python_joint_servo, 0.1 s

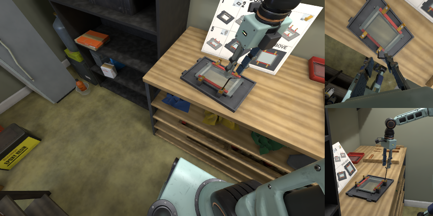R joints -47 3 -29 104 1 68 -30, 434 130 1056, 9 1 -100, 72 -69 6, 40. Torso joints 271. Base. Head 30 58. Camera -20 170 1393, 46 27 -85, 51 -86 0
arm.servo_j([-0.812, 0.059, -0.512, 1.812, 0.016, 1.184, -0.516])
arm.gripper.move(0.040)
torso.move(0.271)
base.move(0.000, 0.000, 0.000)
head.move(0.530, 1.014)

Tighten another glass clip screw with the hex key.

arm.servo_j([-0.807, 0.009, -0.476, 1.868, -0.027, 1.132, -0.906])
